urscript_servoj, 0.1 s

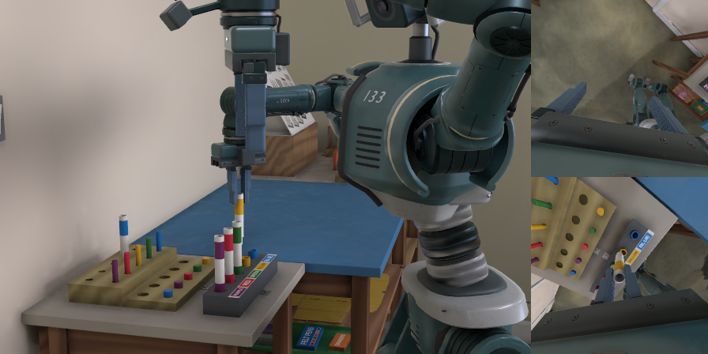R joints 113 95 -112 130 -91 92 -77, 302 -382 186, 1 0 -100, -92 -39 -1, 18. L joints -3 124 23 97 127 -102 19, 357 402 436, 0 0 -100, 0 -100 0, 110. Torso joints 425. Base. Camera 451 1312 563, -12 -97 -19, -99 12 -1
servoj([1.9751, 1.6578, -1.9571, 2.2710, -1.5896, 1.6016, -1.3513]) # right
rq_move(214) # right
servoj([-0.0476, 2.1633, 0.3932, 1.6993, 2.2157, -1.7721, 0.3314]) # left
rq_move(0) # left
set_torso([0.425])
set_base([0.000, 0.000, 0.0000])

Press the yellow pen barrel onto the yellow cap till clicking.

servoj([1.9499, 1.6916, -1.9693, 2.3074, -1.6175, 1.5846, -1.3464]) # right
rq_move(254) # right
servoj([-0.0470, 2.1631, 0.3931, 1.7002, 2.2150, -1.7718, 0.3318]) # left
set_base([0.000, 0.000, 0.0001])
